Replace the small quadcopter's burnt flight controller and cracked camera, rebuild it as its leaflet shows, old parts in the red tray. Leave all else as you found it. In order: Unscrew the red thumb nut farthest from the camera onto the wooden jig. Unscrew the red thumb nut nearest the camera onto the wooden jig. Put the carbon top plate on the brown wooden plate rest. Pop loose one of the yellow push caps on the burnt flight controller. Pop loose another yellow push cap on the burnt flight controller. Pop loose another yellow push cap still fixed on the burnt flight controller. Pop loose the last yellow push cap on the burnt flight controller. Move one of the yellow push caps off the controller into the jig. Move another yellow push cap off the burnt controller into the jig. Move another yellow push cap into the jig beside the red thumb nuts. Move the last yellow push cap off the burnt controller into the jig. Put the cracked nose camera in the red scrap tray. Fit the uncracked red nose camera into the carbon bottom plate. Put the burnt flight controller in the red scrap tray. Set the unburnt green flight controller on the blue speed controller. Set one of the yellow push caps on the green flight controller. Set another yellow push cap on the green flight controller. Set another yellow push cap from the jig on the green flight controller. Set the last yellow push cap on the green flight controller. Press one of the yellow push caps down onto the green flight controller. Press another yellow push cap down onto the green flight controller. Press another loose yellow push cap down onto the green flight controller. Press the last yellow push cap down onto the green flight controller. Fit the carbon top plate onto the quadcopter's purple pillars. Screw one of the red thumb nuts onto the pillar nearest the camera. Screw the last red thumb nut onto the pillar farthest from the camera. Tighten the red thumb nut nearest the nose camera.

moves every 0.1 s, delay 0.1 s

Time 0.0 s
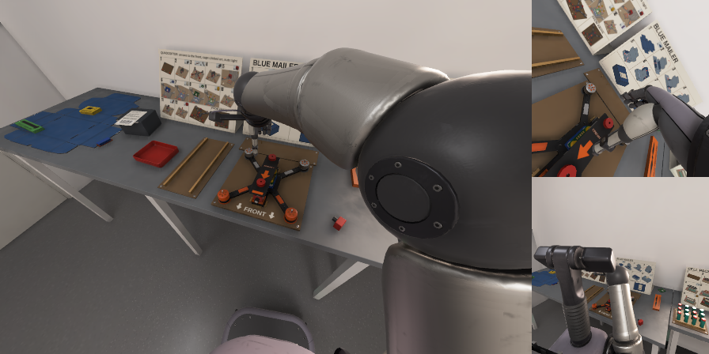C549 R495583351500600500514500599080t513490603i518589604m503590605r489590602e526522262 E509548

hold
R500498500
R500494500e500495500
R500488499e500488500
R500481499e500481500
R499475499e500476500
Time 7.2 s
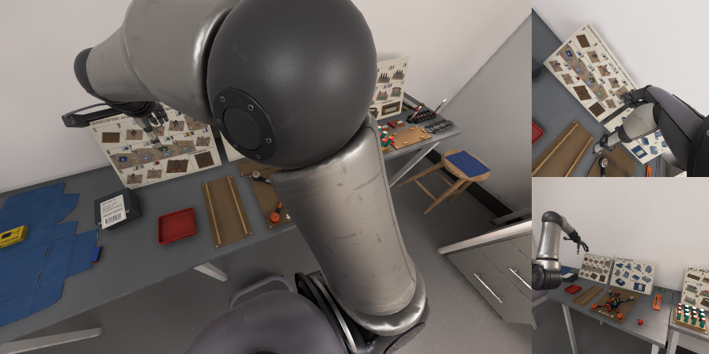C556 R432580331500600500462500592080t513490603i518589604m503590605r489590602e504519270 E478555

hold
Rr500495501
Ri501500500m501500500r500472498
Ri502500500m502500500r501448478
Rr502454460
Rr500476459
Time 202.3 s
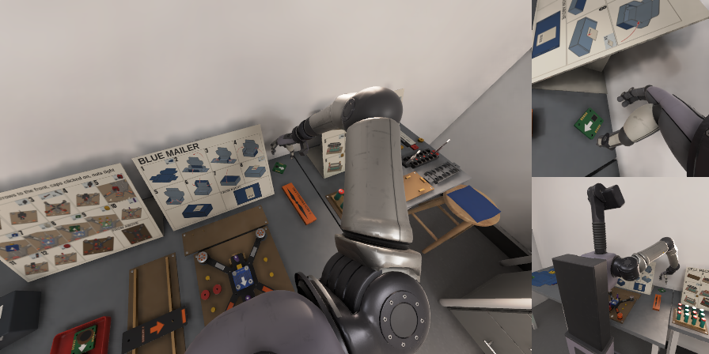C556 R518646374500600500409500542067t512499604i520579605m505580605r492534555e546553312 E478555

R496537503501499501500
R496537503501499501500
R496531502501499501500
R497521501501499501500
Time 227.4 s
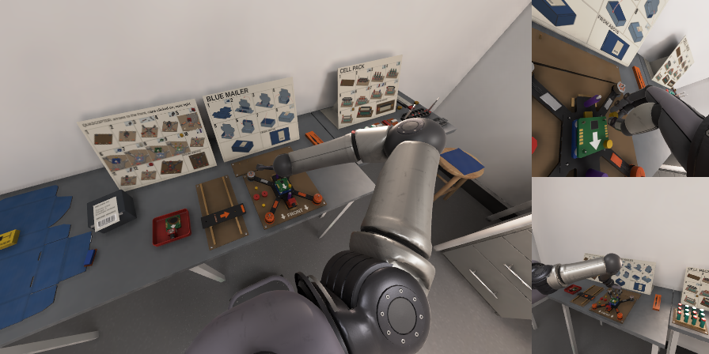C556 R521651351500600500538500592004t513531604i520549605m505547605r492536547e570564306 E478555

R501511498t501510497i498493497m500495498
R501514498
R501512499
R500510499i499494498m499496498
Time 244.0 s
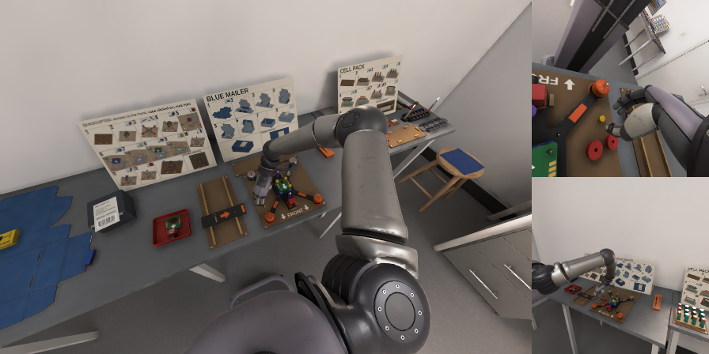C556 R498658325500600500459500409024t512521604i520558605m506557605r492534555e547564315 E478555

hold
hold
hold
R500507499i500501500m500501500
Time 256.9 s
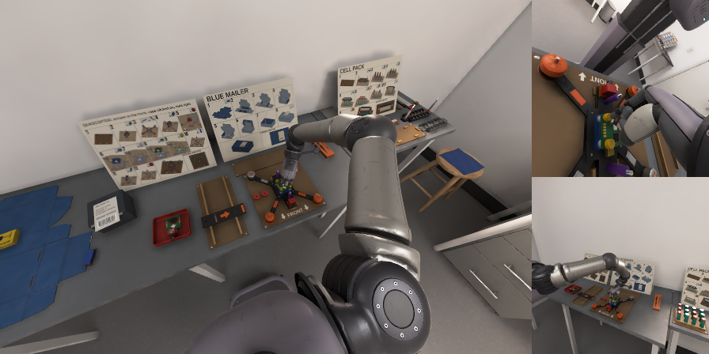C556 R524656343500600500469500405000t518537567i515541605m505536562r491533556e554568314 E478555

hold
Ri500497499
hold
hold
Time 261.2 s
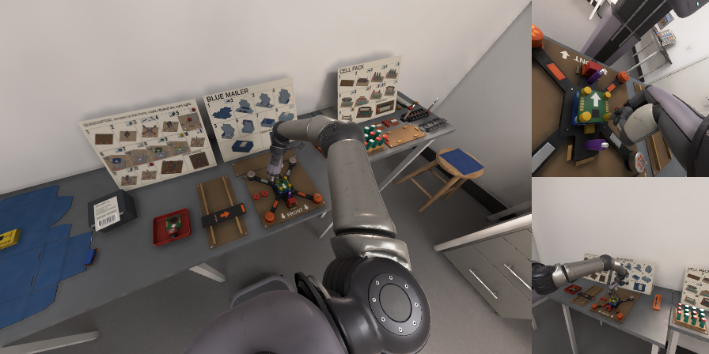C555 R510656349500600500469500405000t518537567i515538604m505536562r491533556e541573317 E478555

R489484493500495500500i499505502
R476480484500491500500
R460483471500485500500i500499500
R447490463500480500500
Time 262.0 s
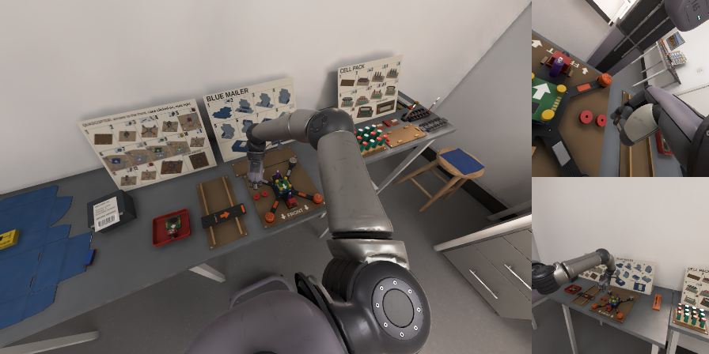C556 R491651335500600500495500400000t518537567i514540605m505536562r491533556e531565315 E478555

R433500452500474500500
R436502454500476500500
R446510461500480500500
R458519470500484500500
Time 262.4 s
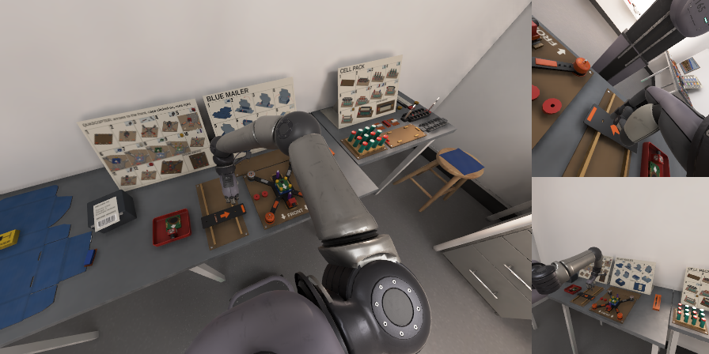C556 R471651321501600500523500403000t518537567i514540605m505536562r491533556e514566312 E478555

R473526480
R486526489500494501500
R494519495
hold
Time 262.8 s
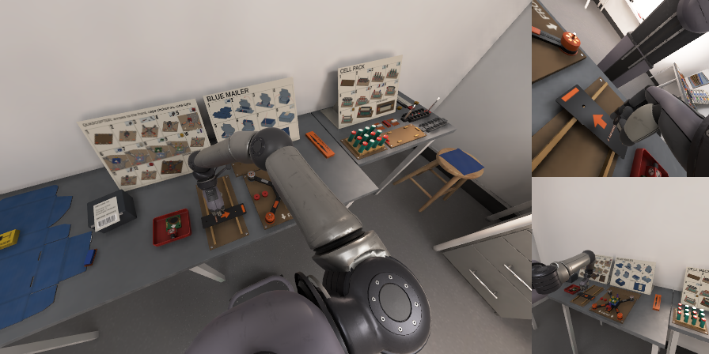C556 R460657313501600500536500407000t518537567i514540605m505536562r491533556e503572308 E478555

hold
hold
hold
hold
Rt500500506i499508502m500500503
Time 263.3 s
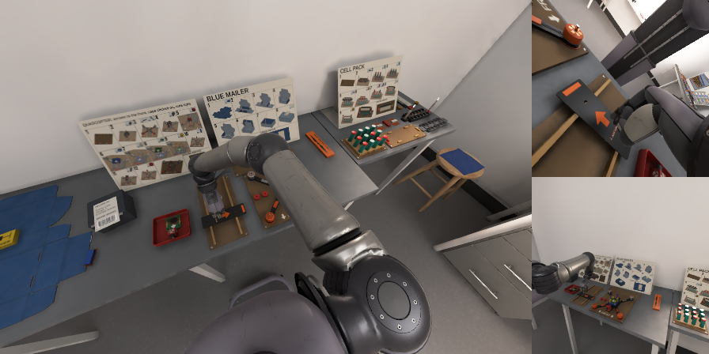C556 R459660313500600500537500407000t518537567i514540605m505536562r491533556e502574308 E478555

Rt498493525i500524504m500502517
Rt496473535i501537502m499520535
Rt496457528i504539499m500547537
Rt497462512i504524497m501544523
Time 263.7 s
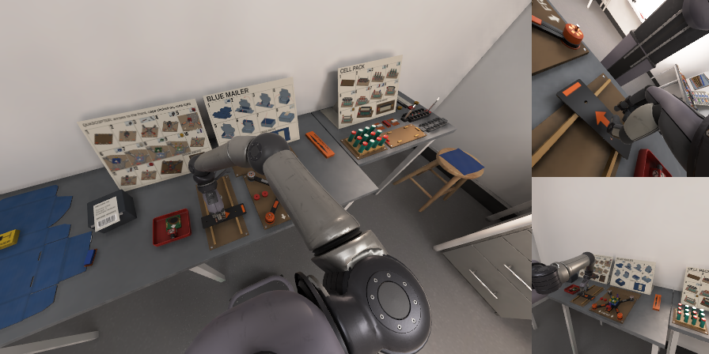C556 R459660313500600500537500407021t515522599i515567608m504546591r491533556e502574308 E478555

Rt499479501i504512498m502530507
Rt500490498i503509497m501515500
hold
Rt500497499
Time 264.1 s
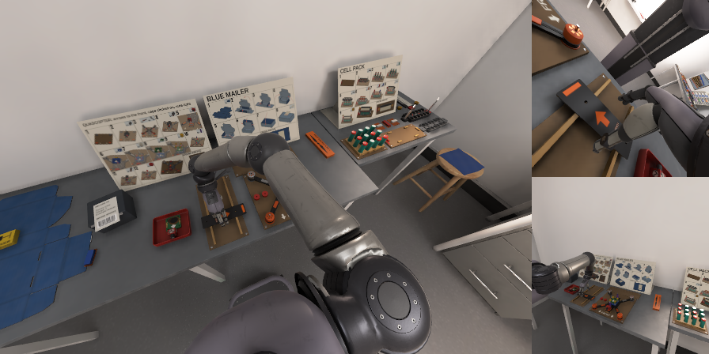C556 R459660313500600500537500407080t513491604i519584606m505587606r491533556e502574308 E478555

R500501499t500504501i500499500m500496500
R500509499t500511501i500491500m500488500
R500517499500501500500t500513501m500488500
R500521499t499505500i501494499m500496500
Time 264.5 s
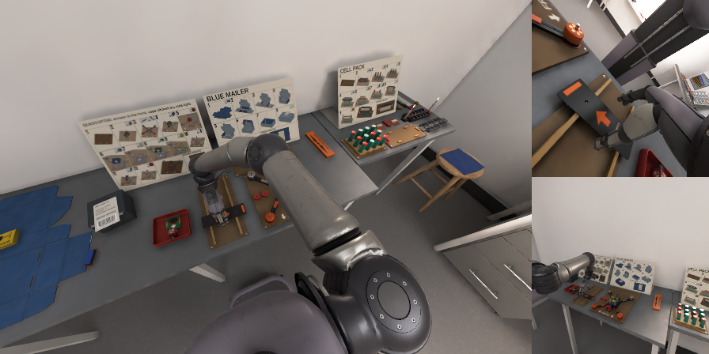C556 R459661313500600500537500407069t513498605i519578607m505581605r491533556e502575308 E478555

R500520499t499503500i501500499m500496500
R500513499i500502500m500499500
R500507499t500506500i499500500m500497500r500500498
Rt500503500i500497500m500495500r500500499
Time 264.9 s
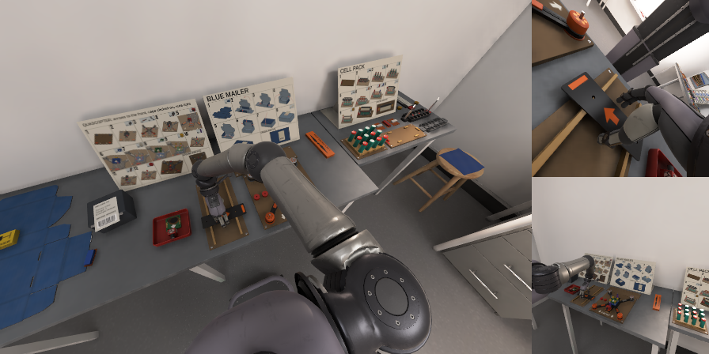C556 R459667313500600500536500407061t512503605i520577606m505576605r491533556e501580307 E478555

Rt500503500
Rt500503500i500497500m500495500
Ri500496500m500495500
Rt500503500m500495500
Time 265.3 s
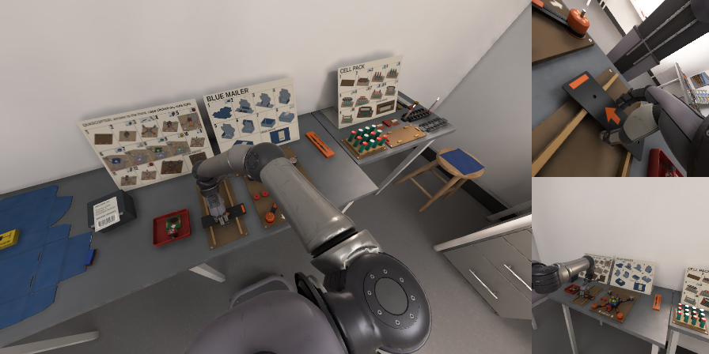C556 R459668313500600500536500407052t512507605i520573606m505571605r491533555e501580307 E478555

Rt500503500i500497500m500495500
Rt500503500i500496500m500495500
Rt500499500i500496500m500500499
Ri500495500
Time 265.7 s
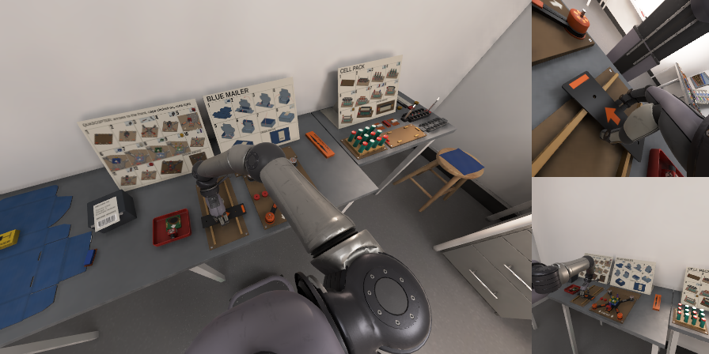C556 R459668313500600500536500407046t512508605i520568606m505566606r491533555e501580307 E478555

Ri500495500
Ri500498500
Rt501505499m500498500
Rt501508499i500498499m500497500r500500498
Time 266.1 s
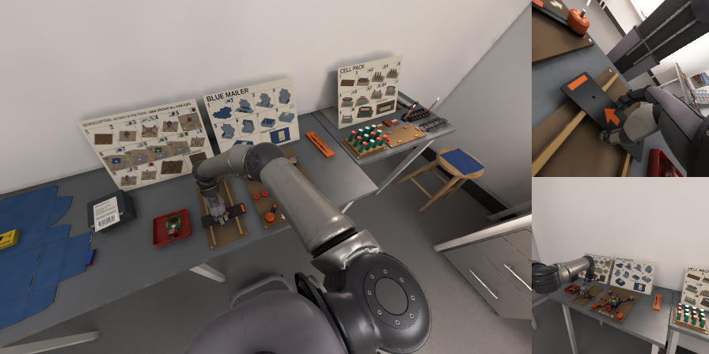C556 R459668313500600500536500407047t512506605i520565606m505567605r491533555e501580307 E478555

hold
Rt500507500i500495499m500496500r500500497
hold
Rr500500498
Rr500501498
hold
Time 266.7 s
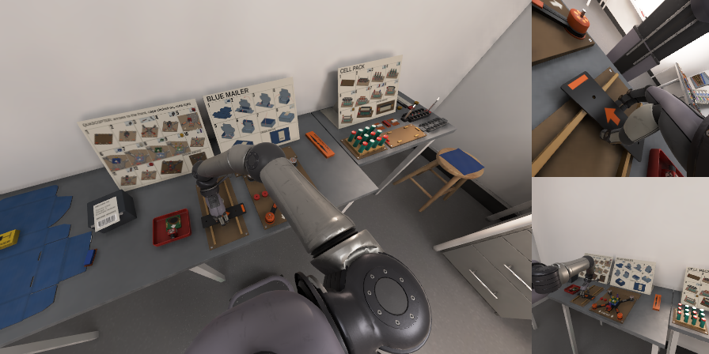C556 R459668313500600500536500407044t513508604i520565605m505565605r491533551e501580307 E478555

hold
R500490499i499496500r500501499
R500479499
R500464500
R503454500500502500500
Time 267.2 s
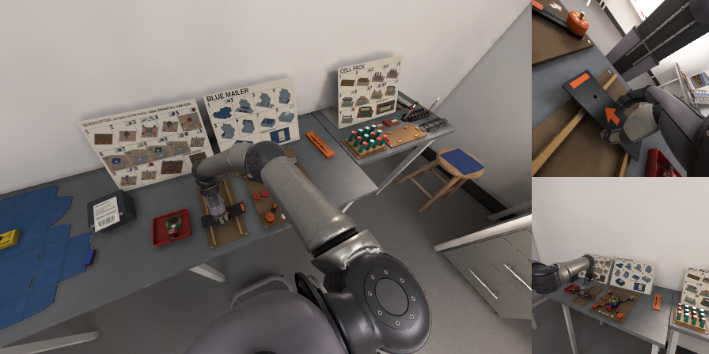C556 R459666313500600500536500407044t513508604i520565605m505565605r491535549e501579308 E478555

R514453506500512500500
R528458513500523500500
R542472520500535500500
R552484524500543500500
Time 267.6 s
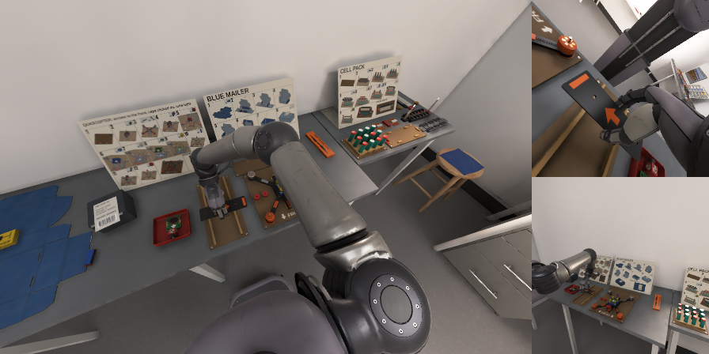C556 R463652315500600500527501404044t512508604i520565606m505565605r491535549e508567310 E478555

R556493526499547500500
R558497527499549500500
R558498527499550500500
R558499527500550500500
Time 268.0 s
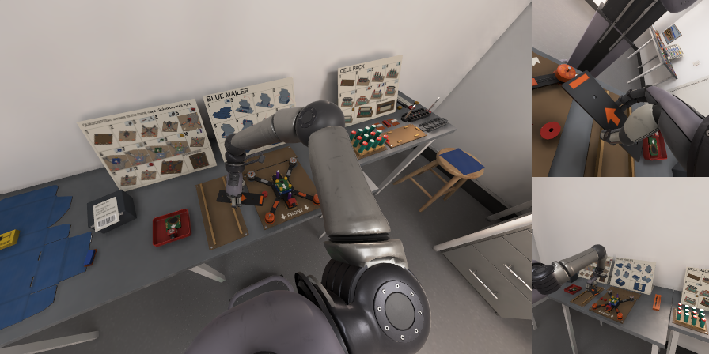C556 R479648323500600500480500402044t512508604i520565606m505565605r491535549e529560314 E478555

R558499526500549500500
R557499526500548500500
R553499524500545499500
R546499521500540499500
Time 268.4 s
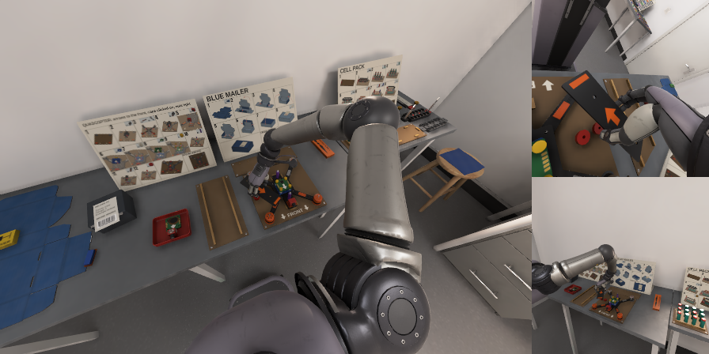C556 R497648332500600500433500426044t512508604i520565606m505565605r491535549e551557312 E478555

R537500517500532499500
R528501512500525500500
R518501508
R509501504501508500500
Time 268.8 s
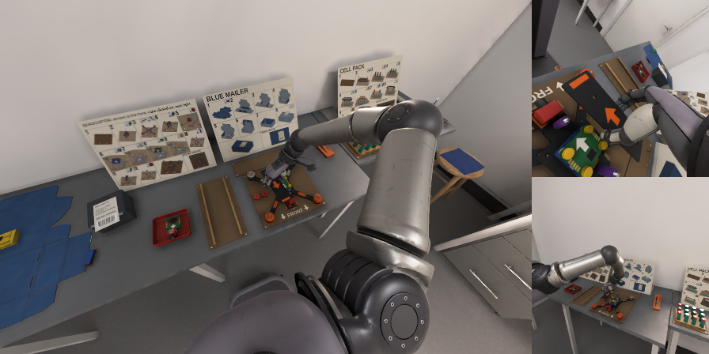C556 R510648338500600500410500456044t512508604i520565606m505565605r491535549e563556307 E478555

R503500501
hold
hold
hold
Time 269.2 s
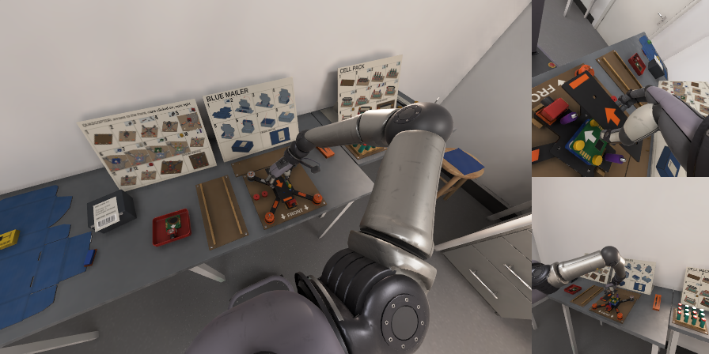C556 R512649339500600501407501463044t512508604i520565606m505565605r491535549e566556306 E478555

R507502502501500501500
R514505506502500501500
R519507508502500502500
R518508507502500502500
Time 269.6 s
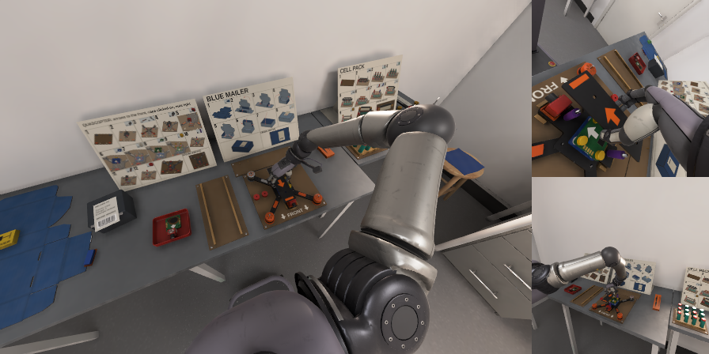C556 R515650340500600502407500463044t512508604i520565606m505565605r491535549e567557306 E478555

R513508505
R506507502
R502506501
R500505500
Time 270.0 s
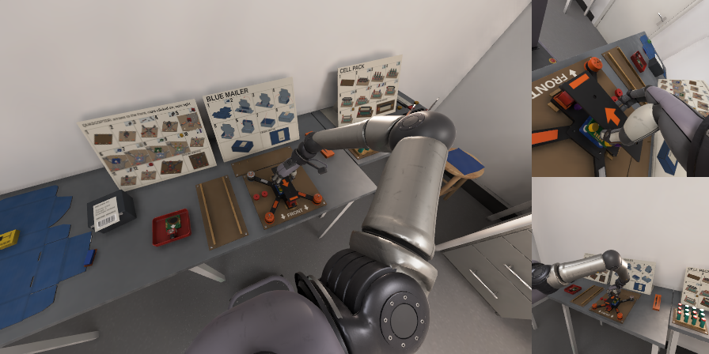C556 R518652342498600503407499463044t512508604i520565606m505565605r491535549e569560305 E478555

R500505499
R499504499
R499503499
hold
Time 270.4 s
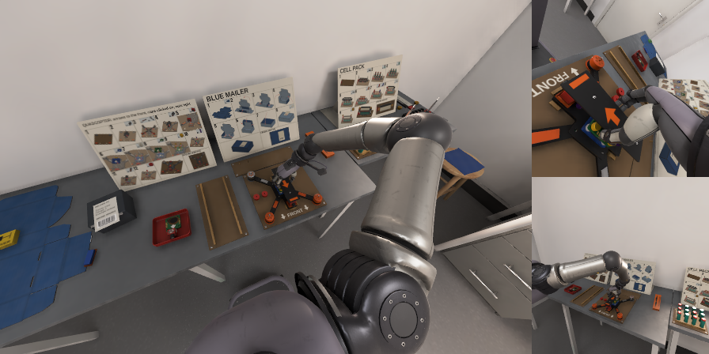C556 R519654342498600503407499463044t512508604i520565606m505565605r491535549e569561306 E478555

hold
R500500499
hold
hold
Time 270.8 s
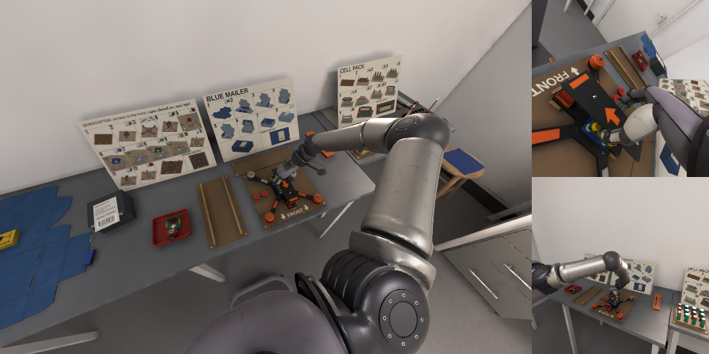C556 R519655342498600503407499463044t512508604i520565606m505565605r491535549e569561306 E478555

R499500499
R499502499
R499503499
R500503499
R500502500
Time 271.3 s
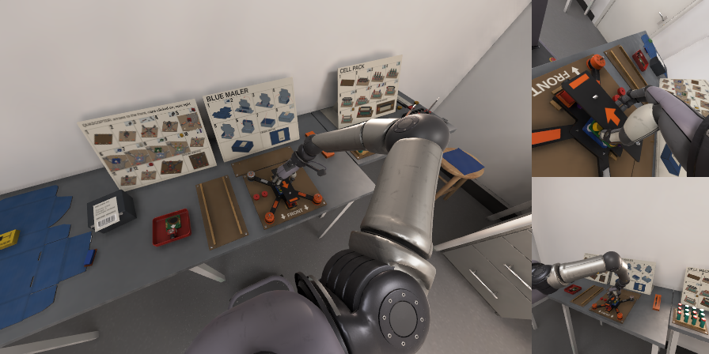C556 R519655342498600503407499463044t512508604i520565606m505565605r491535549e569562306 E478555

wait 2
R499500500
R498500499
R498500498
R499500497
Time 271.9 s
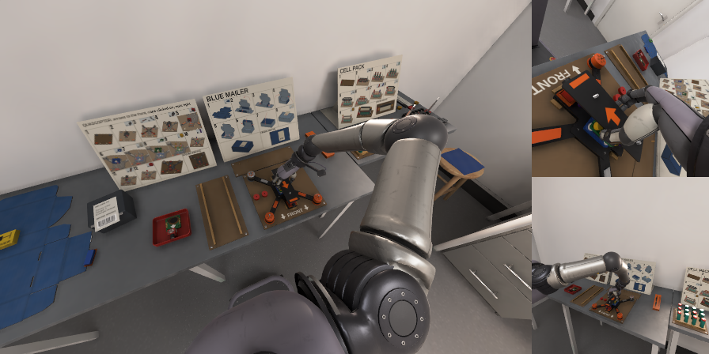C556 R519656343498600503407499463044t513508604i520565606m505565605r491535549e569562307 E478555

R500499497
R501499499
R501500501
R500500502
